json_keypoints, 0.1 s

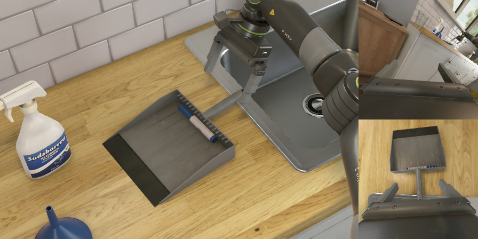R 412 -721 1017, 32 35 -88, 74 -67 0, 110. L 598 347 810, 36 -93 -7, -83 -35 43, 110. Camera 258 177 1917, 19 -64 -74, -97 -22 -6
{"right": {"points": [373.8, -763.1, 1123.0, 363.4, -677.6, 1017.1, 460.2, -764.5, 1017.3]}, "left": {"points": [554.9, 458.8, 818.1, 543.8, 324.2, 837.3, 652.0, 370.0, 781.9]}}

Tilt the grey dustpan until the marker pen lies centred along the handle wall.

{"right": {"points": [373.4, -764.4, 1127.1, 362.9, -679.0, 1021.2, 459.8, -765.7, 1021.4]}, "left": {"points": [555.1, 458.5, 818.0, 544.0, 323.8, 837.3, 652.3, 369.7, 782.0]}}
